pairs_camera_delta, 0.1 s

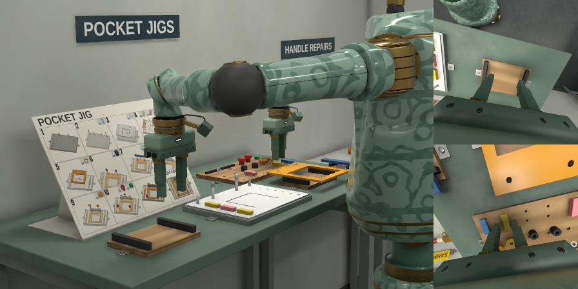R 195 34 2087, 1 98 19, -64 15 -76, 25. L -95 93 1399, 2 98 19, -63 16 -76, 50. Base. Camera 479, -2 -98 -19

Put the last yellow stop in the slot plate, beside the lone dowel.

R: position x=+0 y=+3 z=+0 | L: position x=+0 y=+0 z=+0 | base forward=+0 left=+0 turn_left=+0.0
